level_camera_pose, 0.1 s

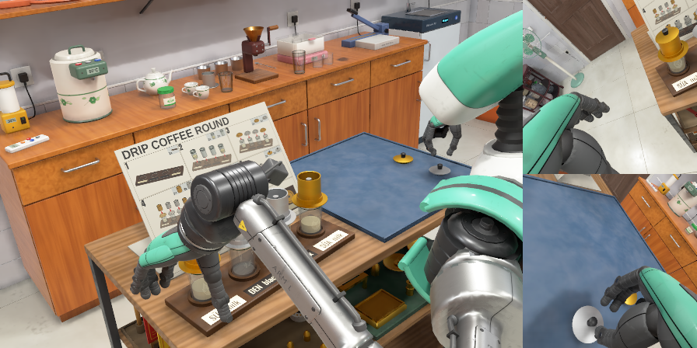R 456 609 1341, 0 100 0, -95 0 32, 26, tips 15 26 125, 24 67 125, 6 67 126, -10 40 66, -21 39 59. L -125 442 557, 0 100 0, 80 0 -61, 96, tips 15 12 123, 21 -106 124, 4 -106 125, -13 -107 122, -28 -104 102. Base. Camera 685, -3 43 90, 100 7 0
R614652585500600500405500532026t500500500i500500500m500500500r500500500l500500500 L469610389500600500580500439096t500500500i500500500m500500500r500500500l500500500 B500500500

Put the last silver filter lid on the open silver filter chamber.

R614653585499600500405499532026l500500499
